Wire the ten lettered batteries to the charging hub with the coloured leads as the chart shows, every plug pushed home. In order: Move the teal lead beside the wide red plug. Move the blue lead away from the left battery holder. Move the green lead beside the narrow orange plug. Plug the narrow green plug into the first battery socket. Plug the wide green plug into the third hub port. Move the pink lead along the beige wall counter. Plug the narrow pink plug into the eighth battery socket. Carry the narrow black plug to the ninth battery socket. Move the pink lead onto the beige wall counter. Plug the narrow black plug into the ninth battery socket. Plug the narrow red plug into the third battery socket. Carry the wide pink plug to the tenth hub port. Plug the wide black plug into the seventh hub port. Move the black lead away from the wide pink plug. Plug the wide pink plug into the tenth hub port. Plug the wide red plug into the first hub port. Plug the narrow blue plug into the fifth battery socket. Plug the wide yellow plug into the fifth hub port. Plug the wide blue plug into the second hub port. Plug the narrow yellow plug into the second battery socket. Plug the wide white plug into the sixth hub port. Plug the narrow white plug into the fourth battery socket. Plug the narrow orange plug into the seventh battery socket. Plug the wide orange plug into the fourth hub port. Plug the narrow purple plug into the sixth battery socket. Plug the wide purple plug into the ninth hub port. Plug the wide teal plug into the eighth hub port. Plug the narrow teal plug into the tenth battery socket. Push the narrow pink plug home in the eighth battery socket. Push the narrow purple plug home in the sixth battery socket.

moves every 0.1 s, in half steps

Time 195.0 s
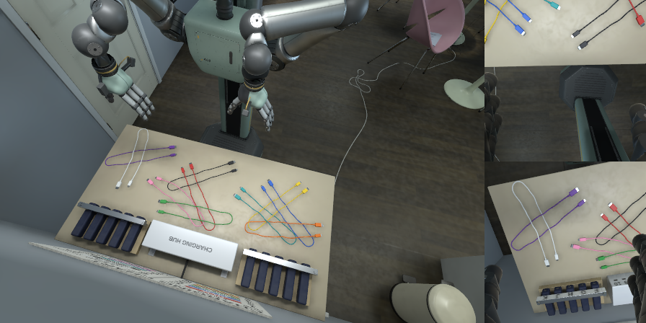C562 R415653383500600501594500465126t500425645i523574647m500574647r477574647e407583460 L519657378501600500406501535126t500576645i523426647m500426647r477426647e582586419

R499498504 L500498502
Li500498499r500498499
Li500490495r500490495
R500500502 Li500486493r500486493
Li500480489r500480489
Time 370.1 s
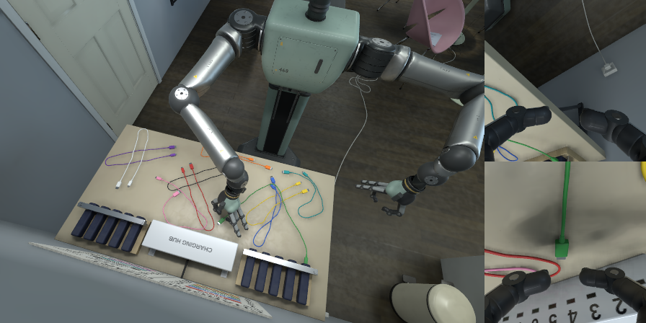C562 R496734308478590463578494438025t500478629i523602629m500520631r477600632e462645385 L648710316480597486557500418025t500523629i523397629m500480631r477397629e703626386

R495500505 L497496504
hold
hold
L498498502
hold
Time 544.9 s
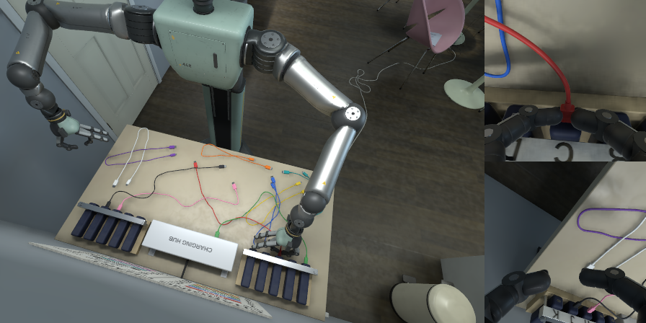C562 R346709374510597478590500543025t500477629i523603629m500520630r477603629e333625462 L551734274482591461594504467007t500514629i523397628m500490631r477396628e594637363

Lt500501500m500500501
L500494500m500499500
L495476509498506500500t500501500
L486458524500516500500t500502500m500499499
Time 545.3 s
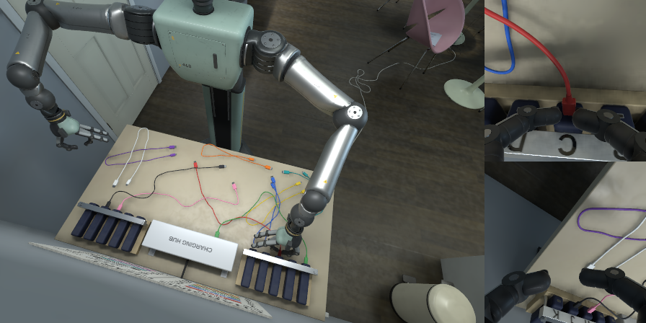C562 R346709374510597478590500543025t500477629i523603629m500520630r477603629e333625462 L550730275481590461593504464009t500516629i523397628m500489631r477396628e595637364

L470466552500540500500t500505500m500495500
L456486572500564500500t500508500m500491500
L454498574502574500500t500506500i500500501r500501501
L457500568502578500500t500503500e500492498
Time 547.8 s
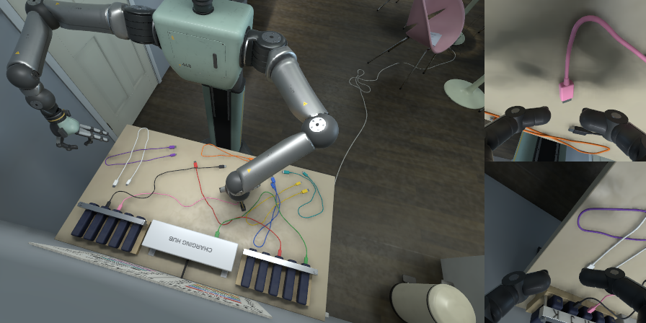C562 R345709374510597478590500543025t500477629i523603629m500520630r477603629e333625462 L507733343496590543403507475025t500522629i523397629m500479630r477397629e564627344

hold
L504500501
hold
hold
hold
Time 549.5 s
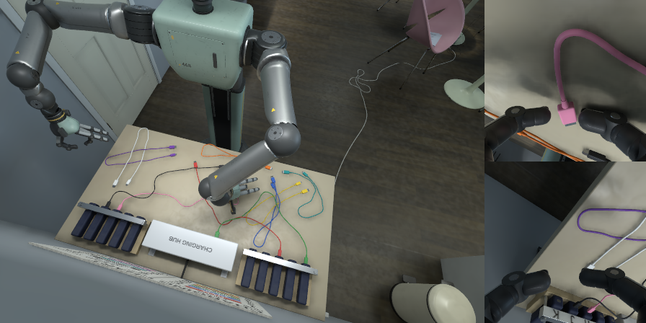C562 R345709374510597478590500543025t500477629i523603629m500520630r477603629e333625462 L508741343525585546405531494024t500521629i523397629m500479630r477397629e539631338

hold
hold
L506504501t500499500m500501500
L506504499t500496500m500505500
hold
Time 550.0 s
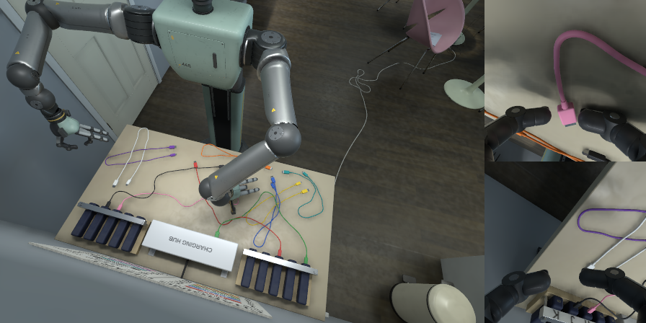C562 R345709374510597478590500543025t500477629i523603629m500520630r477603629e333625462 L508741343524585546405530494022t500520628i523397629m500480630r477397629e539631338

Lm500505500
L506504501t500497501m500505500
Lt500497501m500505500
L506504503m500505500
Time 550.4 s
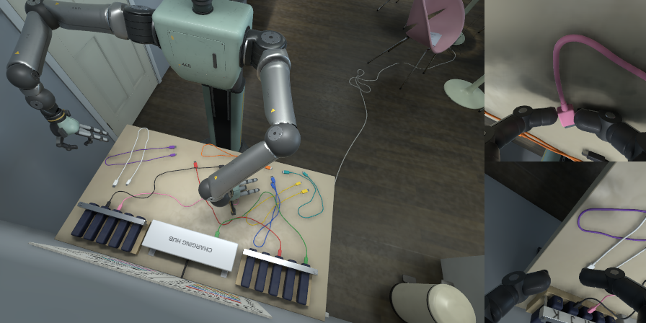C562 R345709374510597478590500543025t500477629i523603629m500520630r477603629e333625462 L508741343524585546405531494013t500517629i523397629m500486631r477397629e539631338

Lt500499499m500504498r500501501
Lt500499499i500502502m500505497r500502502
Li500503502r500503503
Li500503503r500504503
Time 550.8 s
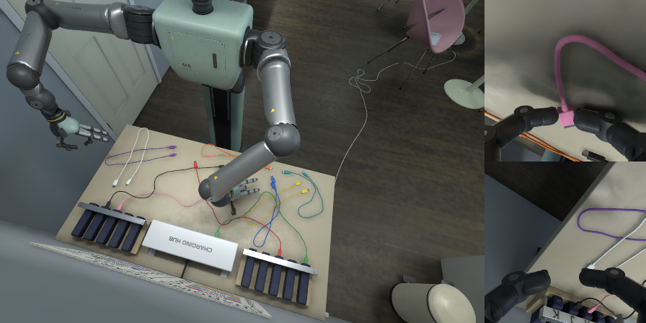C562 R345709374510597478590500543025t500477629i523603629m500520630r477603629e333625462 L508741343525585546405531494013t500517628i523398630m500486630r477399630e539632338

Lt500498499r500504504
Li500503503
Li500502502r500502502
L504502503i500501501r500501500
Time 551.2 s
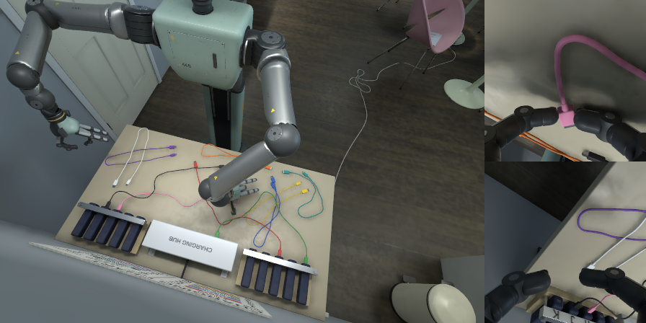C562 R345709374510597478590500543025t500477629i523603629m500520630r477603629e333625462 L508741343525585546405531494013t500517628i523401633m500486630r477402633e539632338

L504500503
L504498503r500500499
L504496503r500500501
L504494503t500497499m500505498
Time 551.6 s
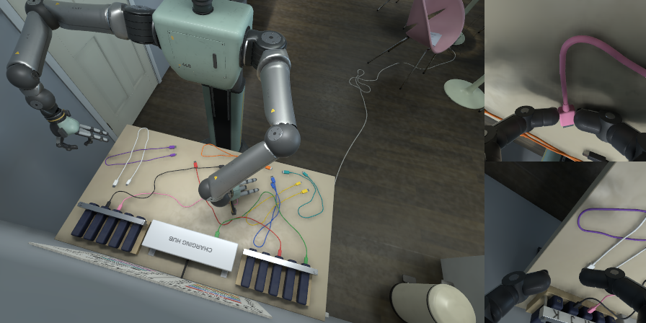C562 R345709374510597478590500543025t500477629i523603629m500520630r477603629e333625462 L508741343525585546405531494012t500517628i523401633m500488630r477403633e539631338

L502492502t500496499m500505498r500502502
L502494502i500502501m500506497r500504503
L502496502t500495498i500503502m500507497
Lt500494497i500503502m500508496r500504503
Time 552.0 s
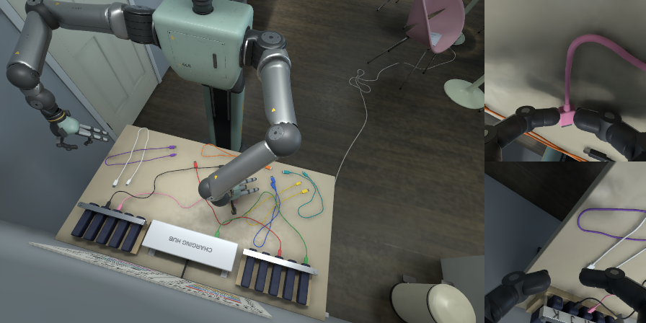C562 R345709374510597478590500543025t500477629i523603629m500520630r477603629e333625462 L508740343525585546405531494011t500517629i523404634m500488630r477406636e539631338

Li500506504m500509496r500505503
Lt500493496i500507505r500505503
Lt500492496m500510495r500505503
Lt500491495i500507504m500511494r500506503
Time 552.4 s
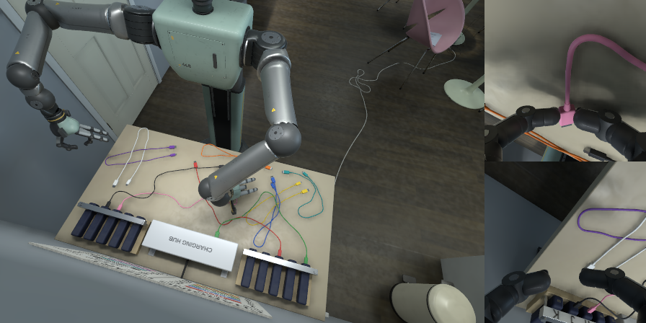C562 R345709374510597478590500543025t500477629i523603629m500520630r477603629e333625462 L508739343525585546405531494011t500517629i523410639m500488630r477411639e539631338

Li500506503m500512494r500506504
Lt500490494i500505503m500513493r500506503
Li500506503r500506503
Li500506503m500514493r500504502
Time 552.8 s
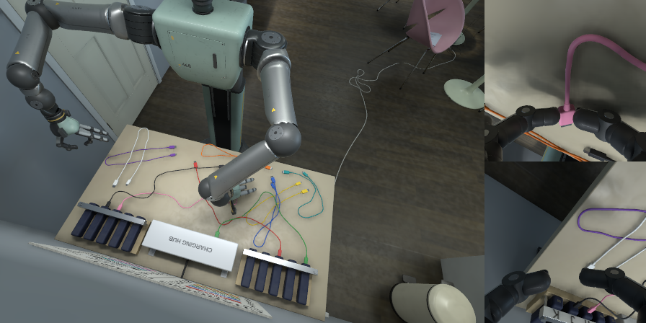C562 R345709374510597478590500543025t500477629i523603629m500520630r477603629e333625462 L508740343525585546405531494011t500516629i523416642m500488630r477418643e539631338

Lr500504502
hold
hold
hold
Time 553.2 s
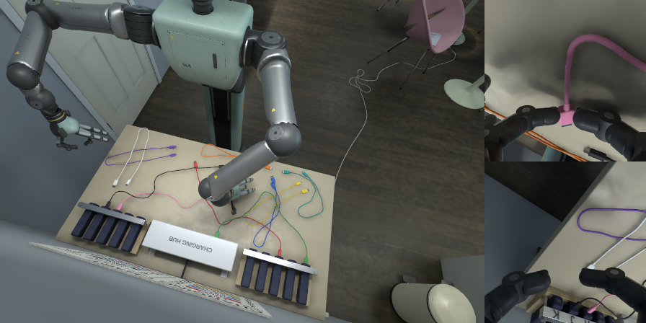C562 R345709374510597478590500543025t500477629i523603629m500520630r477603629e333625462 L508740343525585546405531494011t500516629i523421644m500488631r477422645e539631338

Li500502501m500514492
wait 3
Li500487493r500487493
Li500483490r500483490
Li500483490r500483489
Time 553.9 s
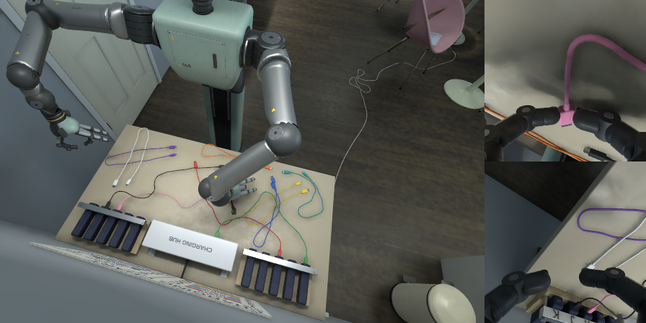C562 R345709374510597478590500543025t500477629i523603629m500520630r477603629e333625462 L508740343525585546405531494011t500516629i523410639m500488631r477410639e539631338

Li500484488r500485489
Li500488491r500489491
hold
hold
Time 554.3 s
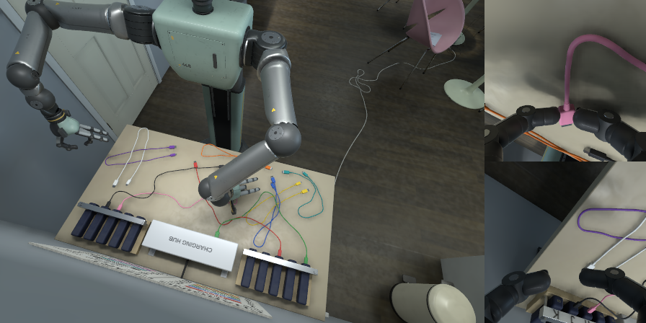C562 R345709374510597478590500543025t500477629i523603629m500520630r477603629e333625462 L508740343525585546405531494011t500516629i523397628m500488631r477398629e539631338

hold
hold
L489456508500494500500e498462498
L477412517500488500500e508430501
L473398518500488500500e512420504
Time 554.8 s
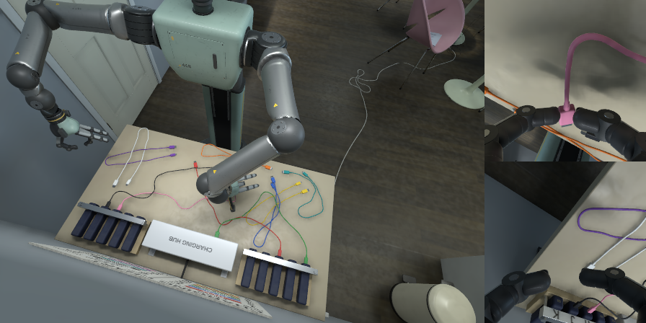C562 R345710374510597478590500543025t500477629i523603629m500520630r477603629e333625462 L505730344523585547406531489011t500516629i523396628m500488631r477397628e540623338

L473400520500486500500e505426509
L469400519500484500500e506434511
L462404520502482500500e500434514
L452408521502476500500e498442514
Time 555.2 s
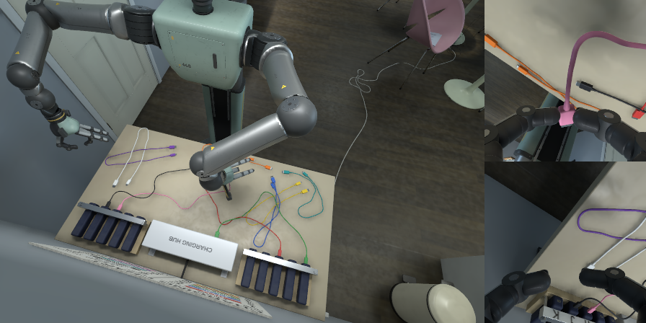C562 R345709374510597478590500543025t500477629i523603629m500520630r477603629e333625462 L498709349517586549408531478011t500516629i523396628m500488631r477397628e543607341

L444412524502472500500e504462511
L434414524502468502500e502462512
L430420524502466500500e498468510
L421420526502462500500e501482506
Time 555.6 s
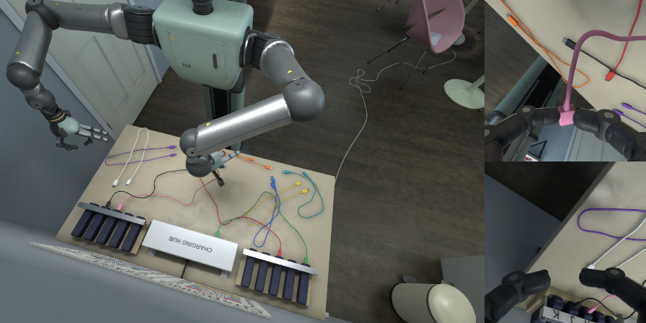C562 R345709374510597478590500543025t500477629i523603629m500520630r477603629e333625462 L483690354506586551415532457011t500516629i523396628m500488631r477397628e544598344

L417424528502460502500e504496503
L415426529502456502500e504502501
L412430533504452503500
L406444542504444503500
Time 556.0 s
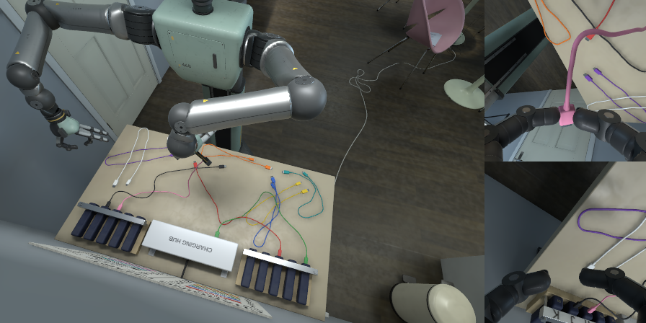C562 R345709374510597478590500543025t500477629i523603629m500520630r477603629e333625462 L463675360488585551434531432011t500516629i523396628m500488631r477397628e545598344

L405470550502436500500
L414510558502432500500
L426544561502430502500
L442570558502430502500e490562484
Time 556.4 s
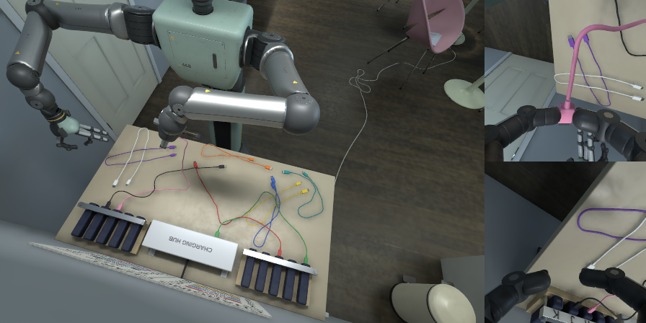C562 R345709374510597478590500543025t500477629i523603629m500520630r477603629e333625462 L444676372466586539474531409010t500516629i523396628m500489631r477397628e544609341

L453586553502430502500
L474604540502434502500
L493614521500440502500
L505614493500442502500
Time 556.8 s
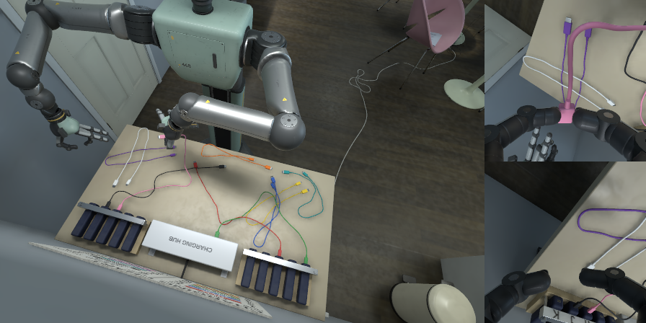C562 R345709374510597478590500543025t500477629i523603629m500520630r477603629e333625462 L436697380451585519520532407010t500516629i523396628m500489631r477397628e539624338

L512598461500446500500
L515576427500452500500e521546505
L515550403498460500500
L513534389498464500500
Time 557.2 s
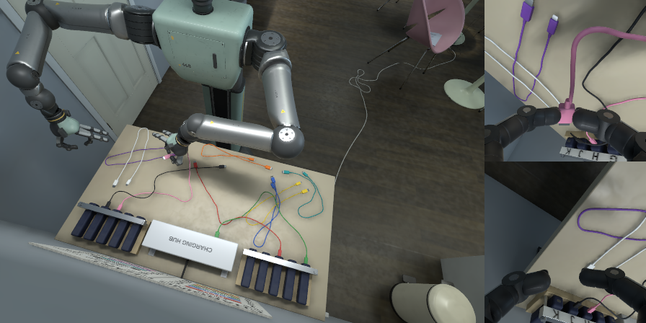C562 R345709374510597478590500543025t500477629i523603629m500520630r477603629e333625462 L437714365447585500551532420010t500516629i523396628m500488631r477397628e544635339

L511530386498466500500
L508526408495474495500
L503524430490480486500e462494494
L496528435484474475500e419482489
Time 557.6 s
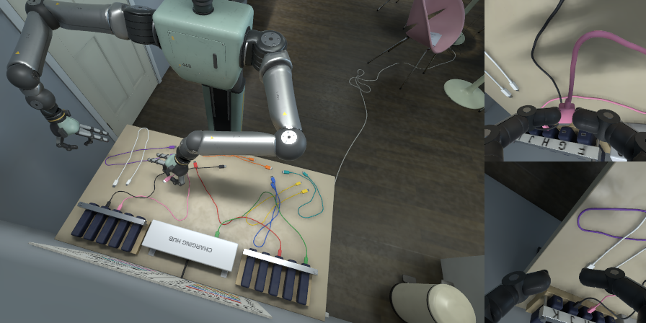C562 R346709374510597478590500543025t500477629i523603629m500520630r477603629e333625462 L439720344453587487568527432010t500516629i523396628m500488631r477397628e543637339

L492530432479464466500e380480494
L494528434478460460500e356482504
L494526434480460458500e345486519
L496530437486464459500e351488532
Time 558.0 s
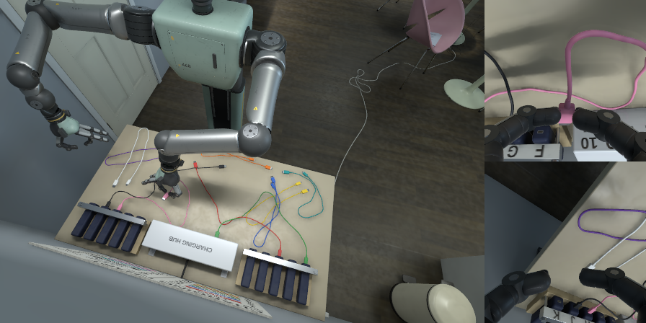C562 R345710374510597478590500543025t500477629i523603629m500520630r477603629e333625462 L437727327484592464588496452010t500516629i523396628m500488631r477397628e515633340

L496532437489468464500e353488546
L494526444492478476500e390492542
L492518458494488487500e435508530
L496508475e467510517
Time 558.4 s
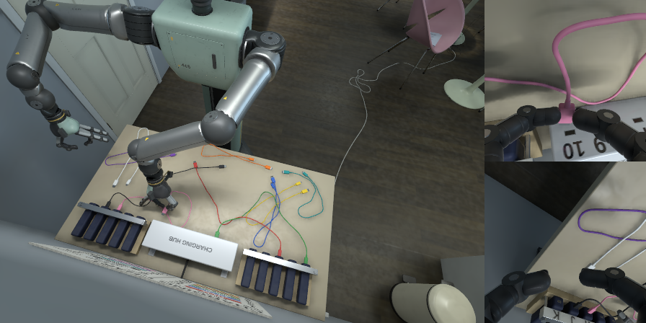C562 R345710374510597478590500543025t500477629i523603629m500520630r477603629e333625462 L436732315509590457592476469010t500516629i523396628m500488631r477397628e493632348

hold
hold
hold
hold
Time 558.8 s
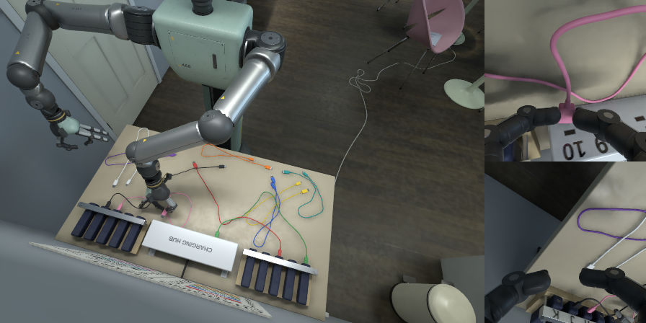C562 R345709374510597478590500543025t500477629i523603629m500520630r477603629e333625462 L435733314510590457592476469010t500516629i523396628m500488631r477397628e492633349

hold
L506496499503496509500
L509494497507492517500
L510492498509490522500
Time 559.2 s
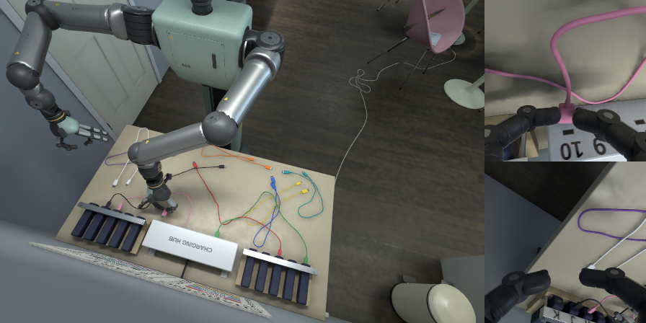C562 R345710374510597478590500543025t500477629i523603629m500520630r477603629e333625462 L436733314505591460594482472010t500516629i523396628m500488631r477397628e496632346

L510492498507490521500
L506494499504494513500
hold
hold
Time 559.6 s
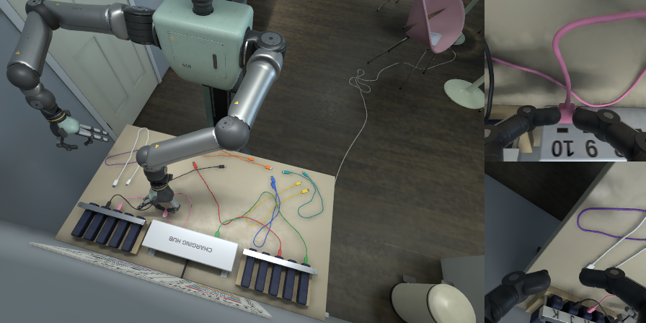C562 R346709374510597478590500543025t500477629i523603629m500520630r477603629e333625462 L437732313498593463597492475010t500516629i523396628m500488631r477397628e503632343

hold
hold
L504500490502498500500
L503502482
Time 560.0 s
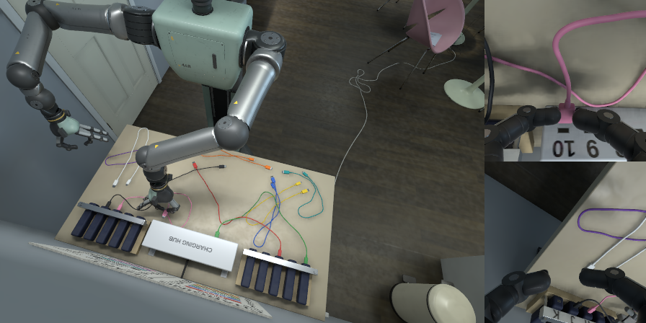C562 R345709374510597478590500543025t500477629i523603629m500520630r477603629e333625462 L436732312498593464597492476010t500516629i523396628m500488631r477397628e503632344

L498502484
L498500488
L500498488
L502498488
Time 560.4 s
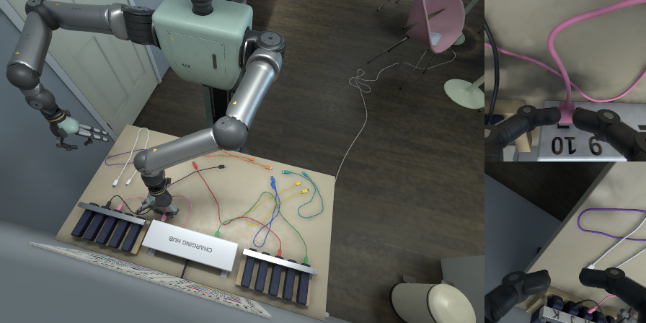C562 R345710374510597478590500543025t500477629i523603629m500520630r477603629e333625462 L436733309499593464597492476010t500516629i523396628m500488631r477396628e502633344

L502498486500504502500
L501496482500508502500
L500496476498506500500
L498496473498502500500
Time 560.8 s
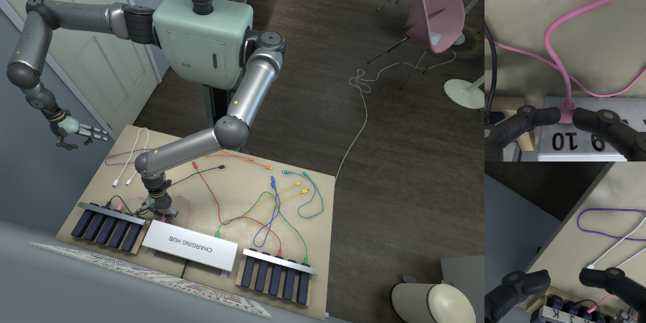C562 R346709374510597478590500543025t500477629i523603629m500520630r477603629e333625462 L435732307497593464596493472010t500516629i523396628m500488631r477396628e503633344

L500498476
L501498480
Lr500502502
Lr500505505
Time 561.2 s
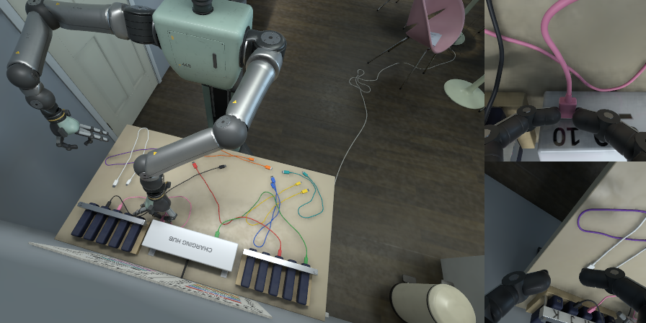C562 R345709374510597478590500543025t500477629i523603629m500520630r477603629e333625462 L435732305496593464595493471010t500516629i523396628m500488631r477394625e502633344

L505500495r500508508
L506500499r500510510
Lr500514512
Lr500510509
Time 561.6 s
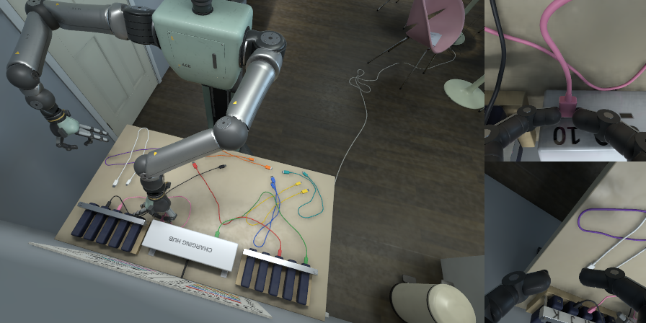C562 R345710374510597478590500543025t500477629i523603629m500520630r477603629e333625462 L434732305496593464595493471009t500516629i523396628m500489631r477395626e503633344

hold
Lr500497497
Lr500496495
Lr500496496
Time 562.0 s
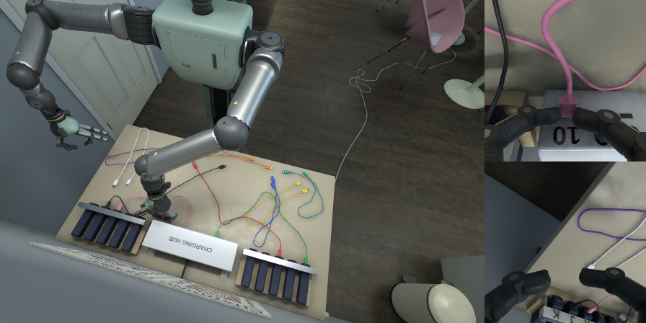C562 R345709374510597478590500543025t500477629i523603629m500520630r477603629e333625462 L434732305495593464595494471010t500516629i523396628m500489631r477394625e503633344

hold
Lr500498498
Lr500501500
Lt500499500i500501501m500503498r500506506
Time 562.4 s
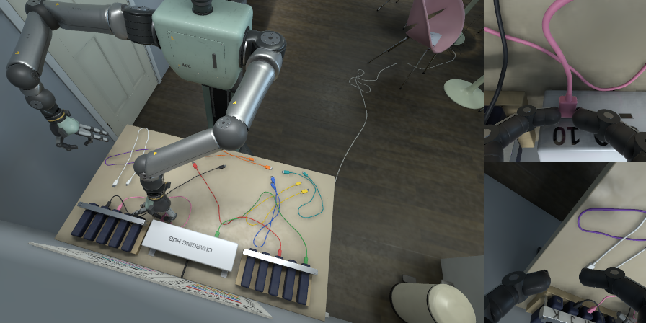C562 R345709374510597478590500543025t500477629i523603629m500520630r477603629e333625462 L434732305496593464596493471010t500516629i523396628m500488631r477392623e502633344

Lt500502500m500494500
Lt500505500m500491499r500502502
Lm500490500r500504504
Lt500503500m500496500r500505505
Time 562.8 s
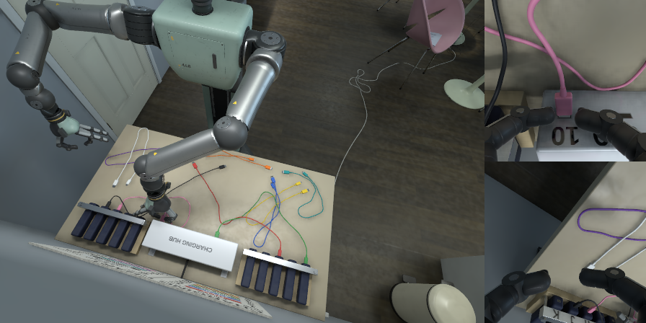C562 R345709374510597478590500543025t500477629i523603629m500520630r477603629e333625462 L435732304496593464596493471019t500519629i523397629m500482630r477393624e503633344

hold
Lm500502500r500507507
Lr500509508
Lr500510509
L505500505502498502500
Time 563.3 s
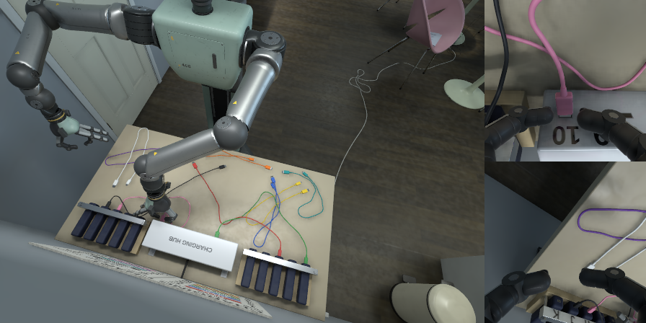C562 R345709374510597478590500543025t500477629i523603629m500520630r477603629e333625462 L434732305496593464596493471021t500520629i523397629m500482630r477394626e503633344

L508500511505498505500r500510509
L511502518509498507500
L511504520510500512500r500510508
L509502518507500509500r500508506e523500493
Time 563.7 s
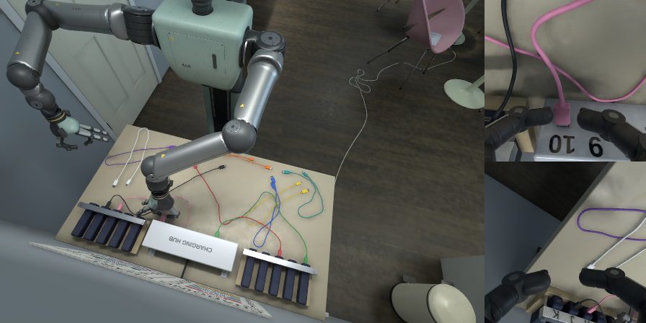C562 R346709374510597478590500543025t500477629i523603629m500520630r477603629e333625462 L436733308490595470596501472020t500520629i523397629m500482630r477403634e509633342

L505500517505500505500r500500499e510498498
Lr500494495e500502500
hold
L502498502500500502500r500495496
